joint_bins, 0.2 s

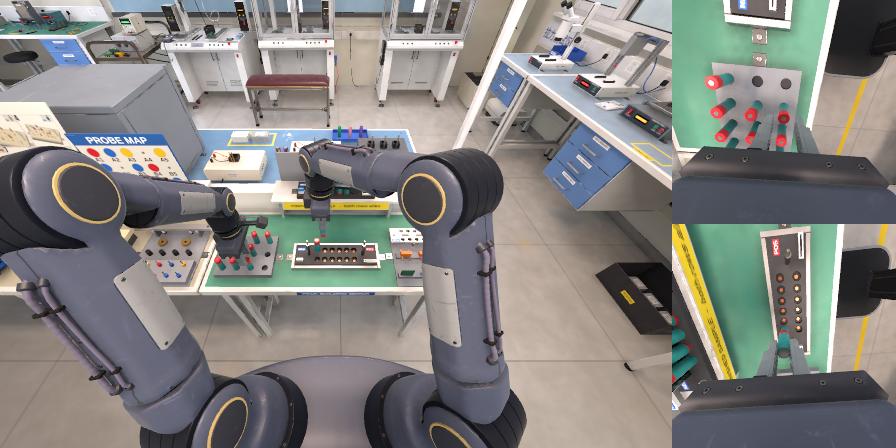R joints -36 49 -8 73 -12 68 -53, 504 38 158, 0 0 -100, -100 0 0, 17. L joints -11 27 -22 107 -14 46 91, 436 270 88, 0 -1 -100, -100 0 0, 30. Torso joints 537. Base. Head 0 50. Camera 50 1 696, 64 0 -77, 0 -100 0

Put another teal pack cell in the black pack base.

128 128 128 128 128 128 128 1 127 128 128 128 128 128 129 69 128 128 128 128 128 128
